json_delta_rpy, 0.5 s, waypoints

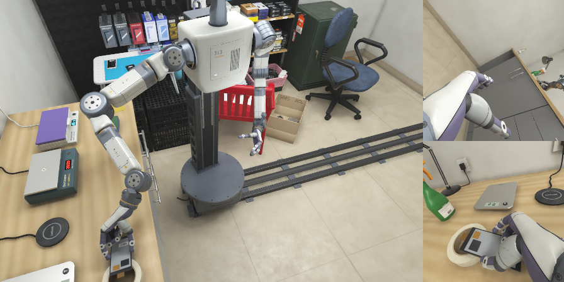R 569 -644 934, 76 -13 -63, -19 -98 -3, 38, tips 17 10 124, 15 82 126, 7 45 64, -10 42 56, -22 42 51. L 198 107 697, 8 -99 11, -99 -6 14, 96, tips 15 12 123, 21 -106 124, 4 -106 125, -13 -107 122, -28 -104 102. Base. Camera 991 -545 1756, -61 33 -72, 48 88 0

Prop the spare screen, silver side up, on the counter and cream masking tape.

{"right": {"position": {"x": -6.7, "y": 2.7, "z": 22.8}, "grip": 0.61, "thumb": {"thumb_x": -1.3, "thumb_y": -13.5, "thumb_z": 0.7}, "index": {"index_x": -0.3, "index_y": 14.9, "index_z": 0.1}, "middle": {"middle_x": 0.0, "middle_y": -0.9, "middle_z": 10.7}, "ring": {"ring_x": 0.0, "ring_y": -2.0, "ring_z": 6.0}, "little": {"little_x": 1.4, "little_y": -3.1, "little_z": 8.5}}, "left": {"position": {"x": 0.1, "y": -0.1, "z": 0.0}}}
